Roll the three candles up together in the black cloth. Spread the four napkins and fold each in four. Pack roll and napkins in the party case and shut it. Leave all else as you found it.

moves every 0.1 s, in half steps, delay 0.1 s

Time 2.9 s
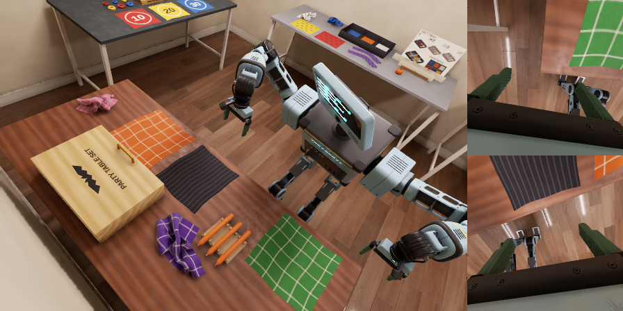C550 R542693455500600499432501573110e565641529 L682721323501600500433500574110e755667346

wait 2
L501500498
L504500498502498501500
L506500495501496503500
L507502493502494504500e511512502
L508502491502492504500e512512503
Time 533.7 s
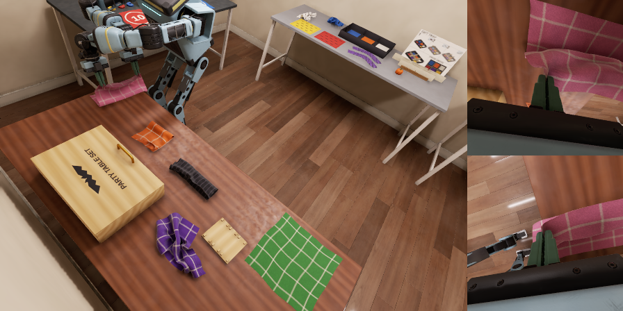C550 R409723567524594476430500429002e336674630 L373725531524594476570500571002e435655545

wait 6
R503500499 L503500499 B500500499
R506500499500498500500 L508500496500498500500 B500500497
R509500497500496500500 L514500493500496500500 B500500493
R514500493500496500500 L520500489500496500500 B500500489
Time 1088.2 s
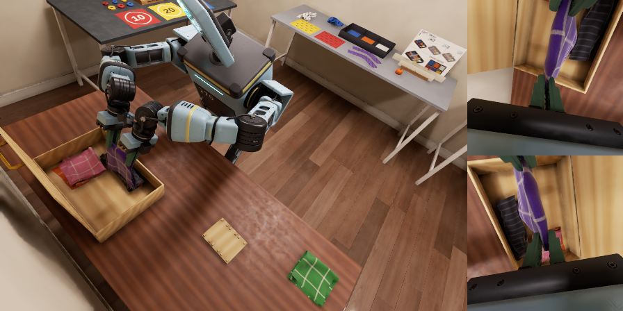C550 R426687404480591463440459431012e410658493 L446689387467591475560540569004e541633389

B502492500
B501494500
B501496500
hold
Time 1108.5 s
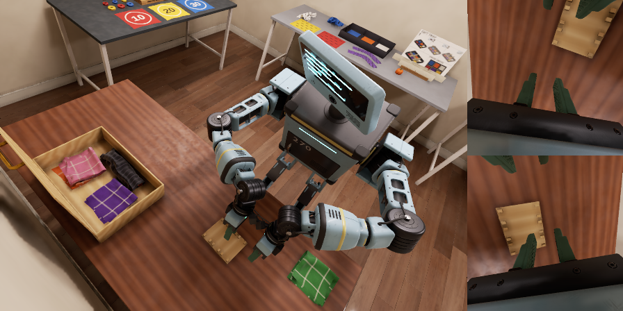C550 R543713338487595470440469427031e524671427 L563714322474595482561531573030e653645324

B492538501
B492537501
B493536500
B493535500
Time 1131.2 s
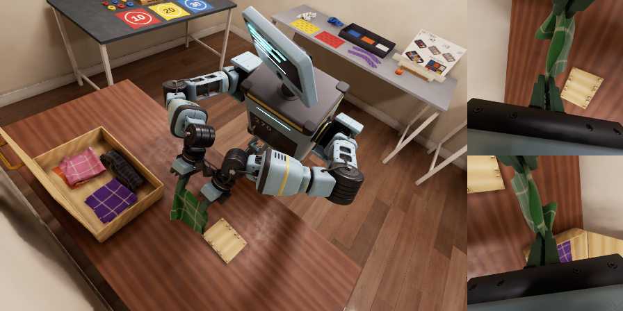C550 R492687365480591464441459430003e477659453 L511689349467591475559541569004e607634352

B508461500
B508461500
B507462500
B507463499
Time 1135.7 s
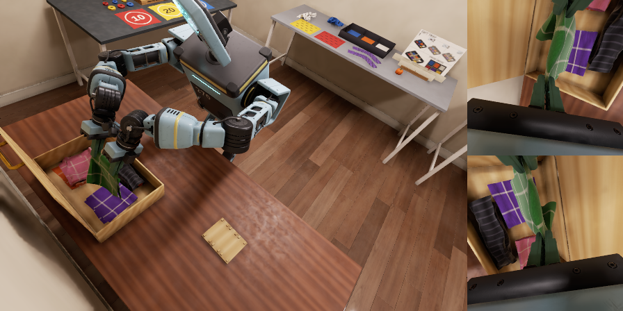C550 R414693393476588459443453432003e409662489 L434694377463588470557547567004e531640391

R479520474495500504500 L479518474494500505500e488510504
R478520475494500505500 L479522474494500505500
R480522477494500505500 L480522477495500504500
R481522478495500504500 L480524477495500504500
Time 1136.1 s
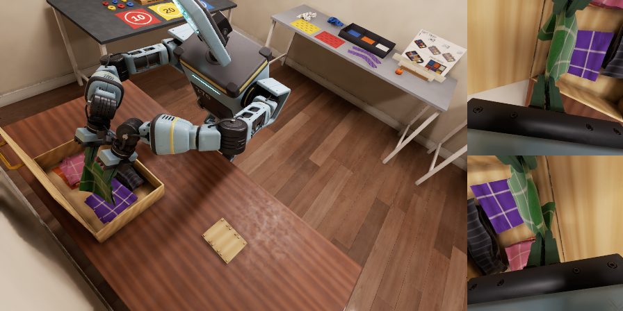C550 R410696388474586456444449434003e410664487 L430698372461586467556551566004e529642392

R483520479495500504500 L483520479
R485518483 L487516484498500503500
R491512489496500502500 L491512489498500503500
R495506494 L494508491
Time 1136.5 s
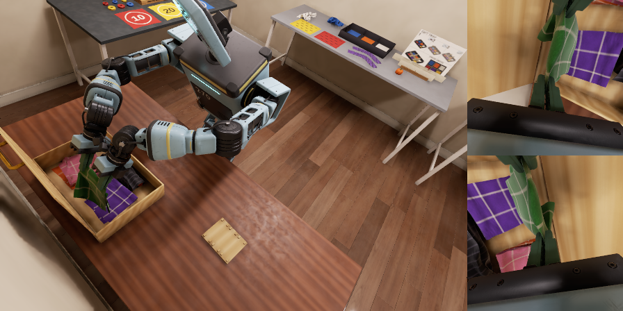C550 R407701384472584454445446436003e412666485 L426702368459584465555554564004e526646392

R497502498 L496502495499500502500
hold
hold
R500500500
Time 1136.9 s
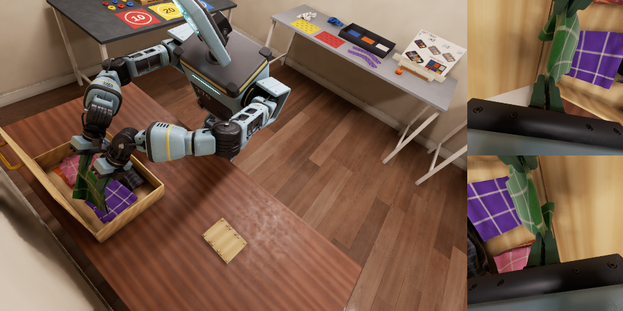C550 R406701383472583453446445436003e412667485 L426703367458584465554554564004e525647393

hold
hold
hold
hold
R498502496 L499502497
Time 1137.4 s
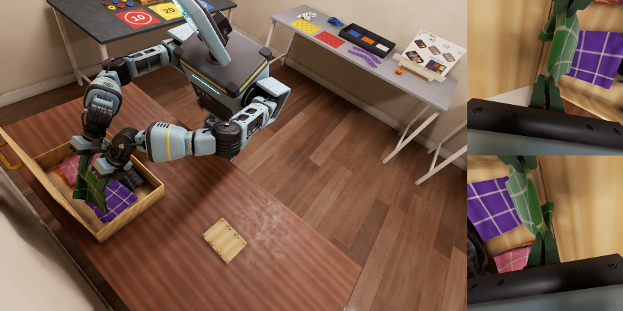C550 R406701383472583453446445436003e412667485 L426703367458584465554554564004e525647392

R496504495 L496504495
R493508493 L493508493
R490510490499500502500 L491510492497498501500
R490510490 L491512492
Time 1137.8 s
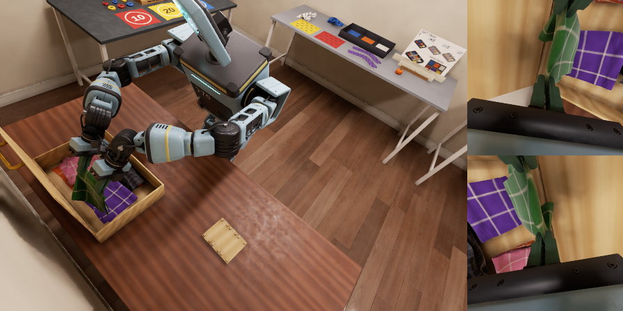C550 R405703382471583453446445436003e413667484 L424705365458583464554555564004e524648393

R490510490499500502500 L491510489
R491510489 L491510489
R491512489499500502500 L491510489499500502500
R491512492 L491512492496500502500
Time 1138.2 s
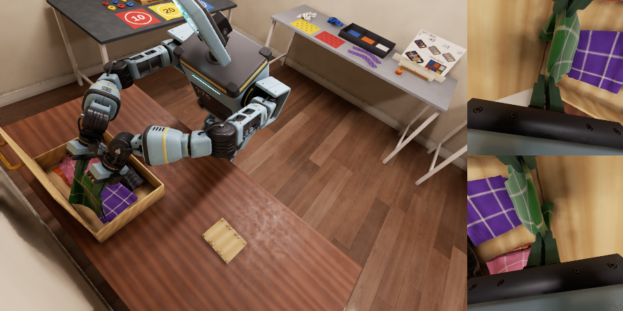C550 R403705379471583452446444437003e415668483 L422707363458583463554556564004e522651394

R493514493498500503500 L493514493496500502500
R493514493 L494514491496500502500
R493514493496500502500 L494514491
R494514491495500504500 L494514491498500503500
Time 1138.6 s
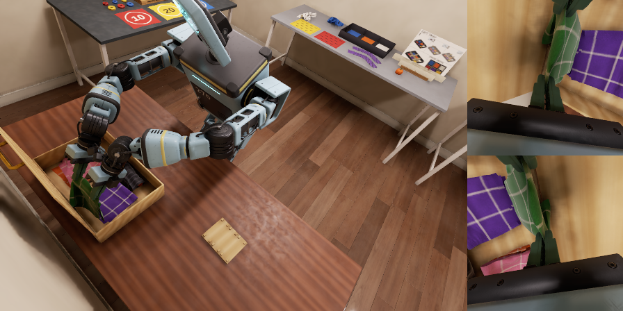C550 R402708378470582451447443437003e416669482 L421709362457581461553558562004e521653395

R495516494 L495516494498500503500
R499512497496500502500 L499514497496500502500e500500500
R502510501496500502500 L502510501496500502500
R504508508498500503500e488500514 L504504508496500502500
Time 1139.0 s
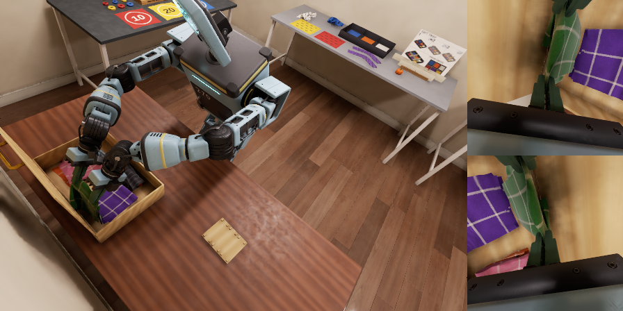C550 R401711377468579448448439439003e416672483 L420713361455579459552560561004e520654395

R509504511498500503500 L509504511498500503500
R511502512496500502500 L511504512498500503500
R513506513 L511504512
R510506514499500502500 L511504512496500502500
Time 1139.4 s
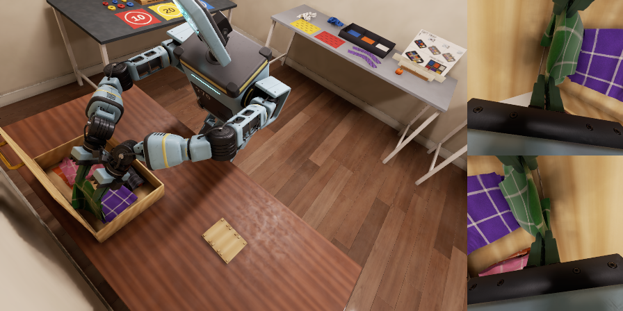C550 R403712379466578447450437441003e413672485 L422714363453578458550563560004e522653393

R511504512498500503500 L511504512
R511506512496500502500 L511506512498500503500
R509508511496500502500 L511506512498500503500
R509508511 L509508511496500502500
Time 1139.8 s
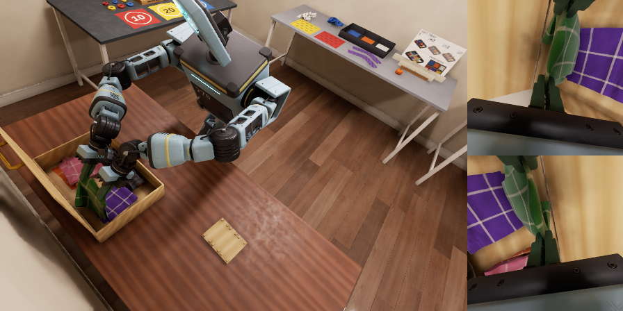C550 R405713382465576445451435442003e410674489 L425715366452576456549565558004e526652391

R509508511498500503500 L509508511496500502500
R509508511 L509508511
R511508512496500502500 L509508511496500502500e507494497
R509508511496500502500 L509508511
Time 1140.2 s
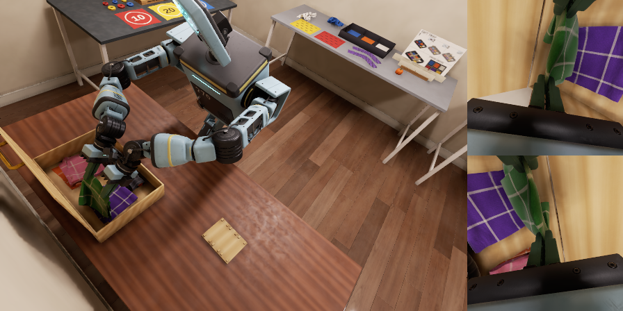C550 R407715384463574444452433443003e409675490 L426716368451574454548567557004e527652390

R509510511496500502500 L509508511498500503500
R507506507 L509506508498500503500
R505506506499500502500 L507506504
R502502504 L503504502
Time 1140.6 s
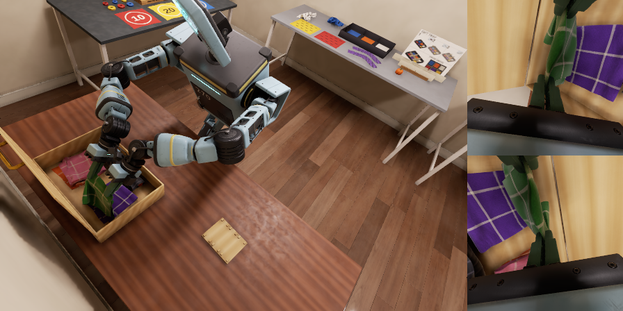C550 R409716386462572442453431445003e407677493 L428718370449572453546569555004e529652389

hold
hold
hold
hold
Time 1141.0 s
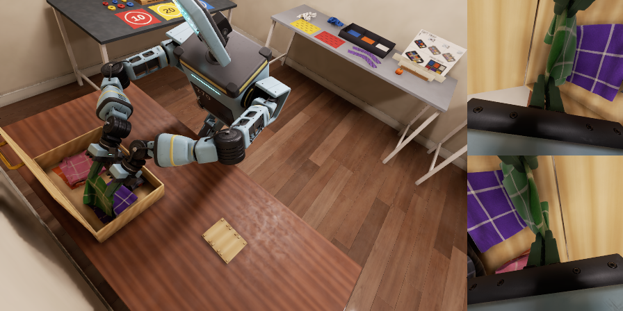C550 R409716387462572442453431445003e407678493 L429718370449572453546569555004e529652389

hold
hold
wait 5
L498496499
R498498499 L497492498
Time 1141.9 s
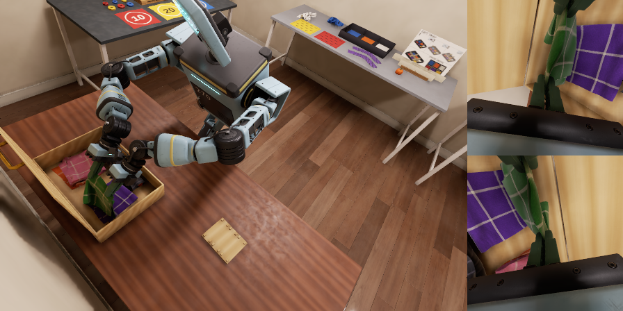C550 R409716387462572442453431445003e407677493 L429718370449572453546569555004e529652389

R498496499 L495488497
L495488497
R499498497499498502500 L493488496
R499498497 L493492493498502499500
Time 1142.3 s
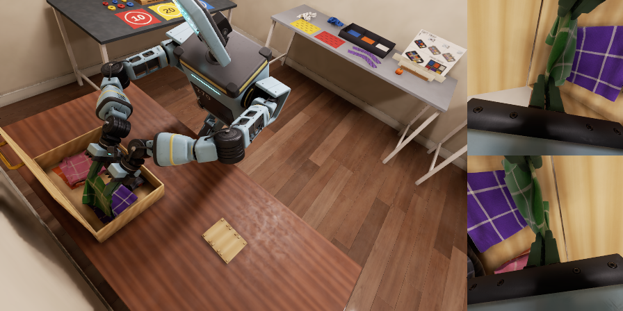C550 R409716386462572442453431445003e407677493 L428716370449572453546569555004e529651390

L490496490
L488498489
L488500489
L488502489
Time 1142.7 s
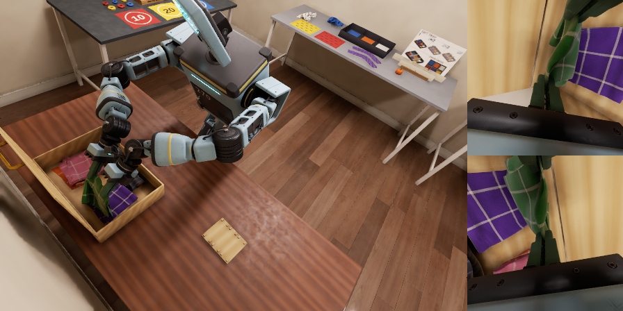C550 R409716386462571441454430445003e407677493 L426715368449572453547569554004e527651391

L488502489
R498500499 L488502489
L491504492
L493508493499498502500
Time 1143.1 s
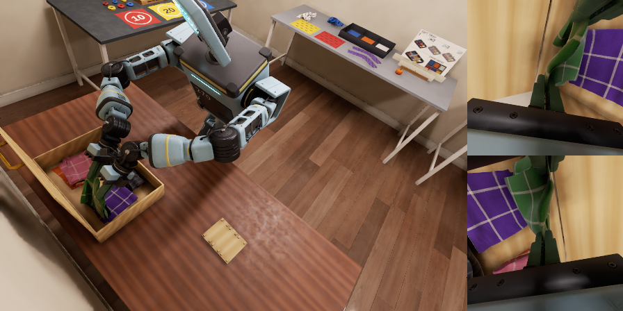C550 R409716386462571441454430445003e407677493 L423716365449572453547569554004e525653392

L495512497
L497514498
R502502501 L498514499
R502504504 L502512501e499500502
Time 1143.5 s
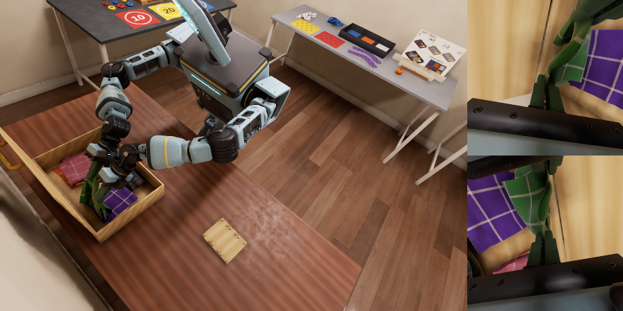C550 R409716386462571441454430445003e407677493 L422718365449571452547570554004e523655392

R504504505 L507510504
R504504505 L510506507499500502500
R505506506 L513508509
R505504506499500502500 L512506511
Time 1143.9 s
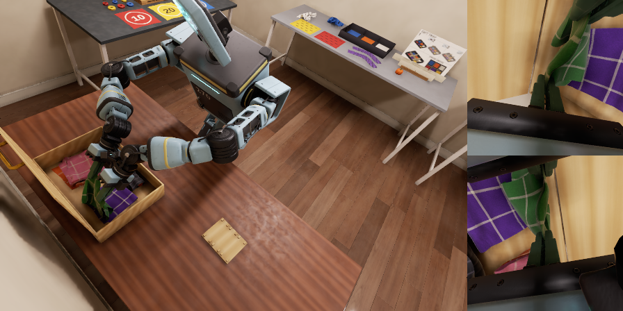C550 R409717387462571441454430445003e407678493 L423720366448571452546570554004e525655392

R504504508 L510504510
R504506508 L510506510
R506508509 L510506510
R508508510 L510508510
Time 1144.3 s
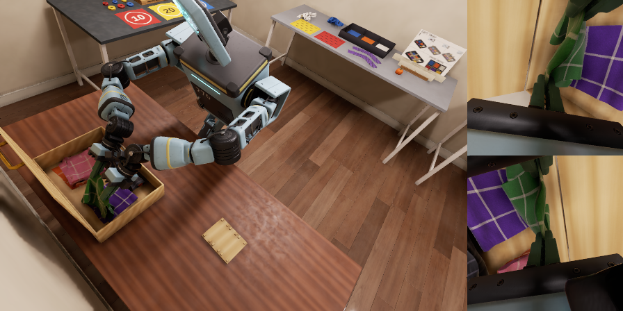C550 R410717388461571441455429446003e407678494 L425721368448571452546570554004e526655391

R509508508 L509508511
R509508508501500498500 L509508511
R508508510 L510508510501500498500
R508508510 L510508510
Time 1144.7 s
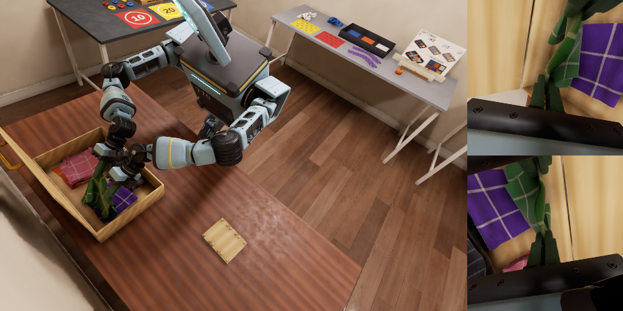C550 R412719390462571441454430445003e406680495 L427723370448571452546570554004e528655390

R507508507 L507506507
R504506505 L505504506
R502502504
hold
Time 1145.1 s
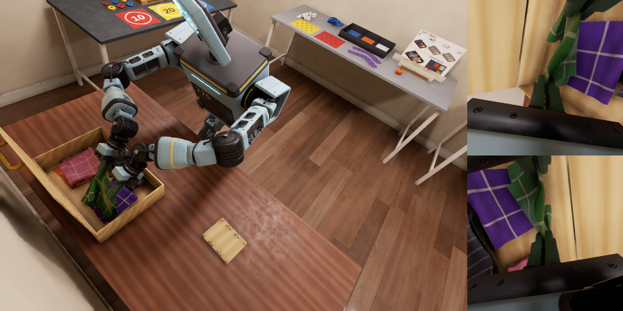C550 R414721392462571441454430445003e406681496 L429724372449571452546570554004e529655389

hold
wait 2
R502502501501500498500 L502502501501500498500
R502504504504500498500 L504504505
R504506505 L505506506501500498500
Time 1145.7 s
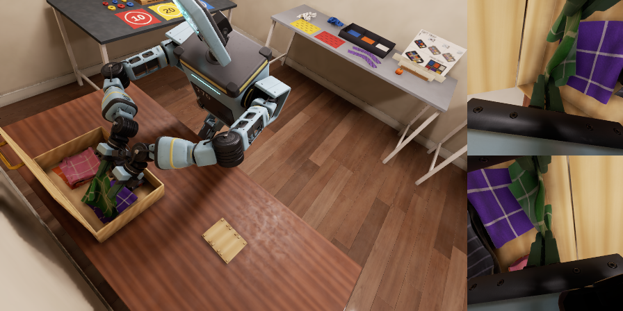C550 R414721392462572441454430445003e406681496 L429724372449572453547569555004e529655389

R505508506501500498500 L505508506504500498500
R505510506502500497500 L507508507505500496500e500496500
R504508505505500496500e498494499 L507506507e500492500
R505506506 L507506507504500498500
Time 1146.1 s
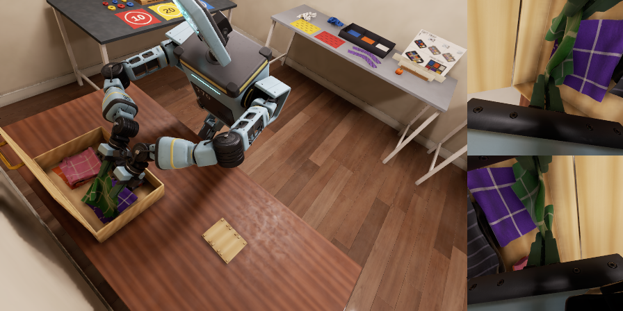C550 R415723393464574443452433443003e406681496 L431726374450574455548567556004e529655389

R505506506502500497500 L507508507504500498500
R504510508502500497500 L507508507504500498500
R504508508504502498500 L507508507502500497500
R505508506504502498500 L507508507502500497500
